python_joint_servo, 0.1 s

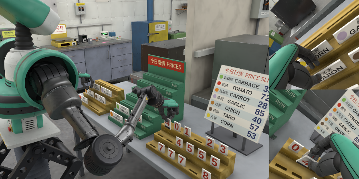R joints 8 52 -7 120 30 -63 32, 509 -302 170, 21 0 -98, 98 -1 21, 2, tips 15 37 124, 23 54 125, 7 54 125, -10 40 63, -21 40 57. L joints -4 66 2 97 60 -38 7, 515 468 120, 20 0 -98, -98 2 -20, 18, tips 15 -31 124, 24 -63 125, 6 -63 125, -10 -40 66, -21 -39 59. Torso joints 285. Base. Camera -191 -930 662, 59 73 -35, 77 -64 -3
right.servo_j([0.146, 0.904, -0.127, 2.097, 0.532, -1.106, 0.558])
right.gripper.move(0.002)
right.move_thumb(0.015, 0.037, 0.124)
right.move_index(0.023, 0.054, 0.125)
right.move_middle(0.007, 0.054, 0.125)
right.move_ring(-0.010, 0.040, 0.063)
right.move_little(-0.021, 0.040, 0.057)
left.servo_j([-0.062, 1.147, 0.036, 1.686, 1.042, -0.661, 0.123])
left.gripper.move(0.018)
left.move_thumb(0.015, -0.031, 0.124)
left.move_index(0.024, -0.063, 0.125)
left.move_middle(0.006, -0.063, 0.125)
left.move_ring(-0.010, -0.040, 0.066)
left.move_little(-0.021, -0.039, 0.059)
torso.move(0.285)
base.move(0.000, 0.000, 0.000)

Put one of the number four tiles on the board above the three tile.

right.servo_j([0.330, 0.802, -0.277, 2.098, 0.456, -1.255, 0.601])
right.gripper.move(0.000)
right.move_thumb(0.016, 0.047, 0.121)
right.move_index(0.022, 0.049, 0.123)
right.move_middle(0.006, 0.049, 0.122)
right.move_ring(-0.010, 0.040, 0.060)
right.move_little(-0.020, 0.040, 0.055)
left.servo_j([-0.060, 1.146, 0.035, 1.685, 1.044, -0.661, 0.122])
left.move_thumb(0.015, -0.030, 0.124)
